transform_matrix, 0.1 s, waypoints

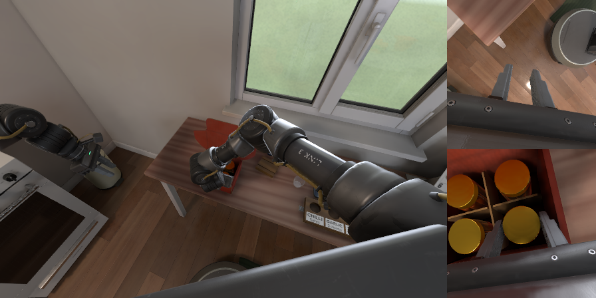R 534 -96 60, 49 -31 -82, -53 -85 0, 55. L 561 344 213, 2 -35 -94, -100 -5 0, 30. Base. Camera 125 -14 764, 63 -12 -77, -19 -98 0
right matrix: 0.692 -0.531 0.489 0.534 -0.433 -0.847 -0.309 -0.096 0.578 0.002 -0.816 0.060; gripper: 0.055
left matrix: 0.047 -0.999 0.016 0.561 -0.936 -0.050 -0.347 0.344 0.348 0.002 -0.938 0.213; gripper: 0.030
base: 0.000 0.000 0.000

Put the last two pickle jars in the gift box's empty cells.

right matrix: 0.694 -0.531 0.486 0.533 -0.438 -0.847 -0.301 -0.096 0.571 -0.003 -0.821 0.058; gripper: 0.065
left matrix: 0.055 -0.998 0.019 0.561 -0.936 -0.058 -0.347 0.344 0.347 0.002 -0.938 0.213
base: 0.000 0.000 -0.001
